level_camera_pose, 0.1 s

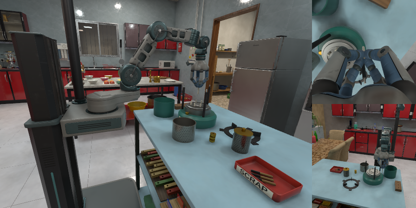R 287 157 968, 6 100 5, 100 -6 -6, 2, tips 0 -10 156, 11 0 156, 0 11 157, -10 0 157. Base. Camera 374, 1 29 96, 100 -2 0
R572539492506600505600494494002t500500500i500500500m500500500r500500500 B500500500

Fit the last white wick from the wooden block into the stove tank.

R574534479506600504600495495000t500512494i481500489m500481488r519500488
